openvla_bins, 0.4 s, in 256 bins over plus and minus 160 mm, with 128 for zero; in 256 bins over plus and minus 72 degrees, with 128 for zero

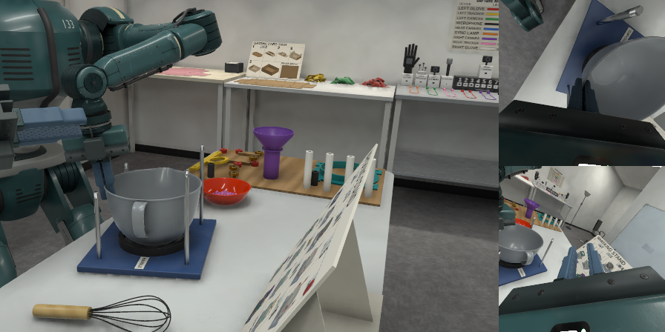R -222 -53 589, 79 -14 60, 47 -49 -73, 20. L -269 49 892, 10 94 31, 98 -15 13, 3. Base. Camera 439, 4 -96 -29

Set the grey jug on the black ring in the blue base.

128 128 128 128 128 128 46 128 133 129 128 128 128 1 128 128 128
